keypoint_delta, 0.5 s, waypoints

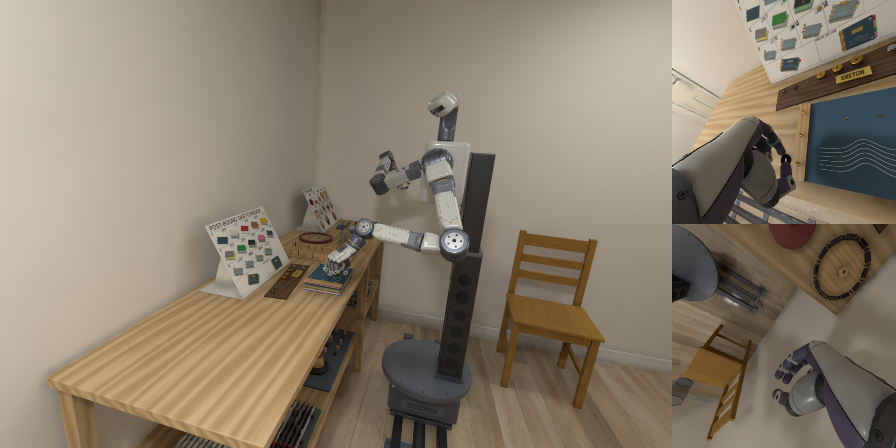R 470 255 2108, 90 35 -26, -25 91 34, 13, tips 15 33 124, 24 61 125, 7 61 125, -10 40 66, -21 39 59. L 29 517 1197, 0 100 0, 96 0 30, 5, tips 18 -32 107, 18 -59 108, 6 -45 63, -10 -43 56, -22 -42 51. Base. Camera 590, 1 25 97, 100 -5 0

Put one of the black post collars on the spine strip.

R500501500501494499499502502t500499500m500500500r500500500l500500500 L500518503495499500505499502t500496498i501506497m500501500r500501500l501500500 B500500500
